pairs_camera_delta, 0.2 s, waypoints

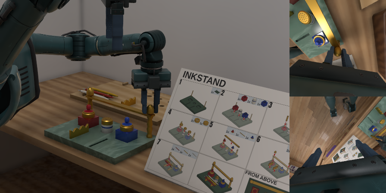R -66 -125 1034, -3 95 32, -17 -32 93, 110. L 16 38 1462, -3 95 31, 98 -4 21, 24. Base. Camera 613, 3 -95 -32

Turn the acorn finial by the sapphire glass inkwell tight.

R: position x=+0 y=+0 z=+0 | L: position x=+0 y=+0 z=+0 rotation rx=-1.2 ry=+48.9 rz=+16.1 grip=-4 | base forward=+0 left=+0 turn_left=+0.0
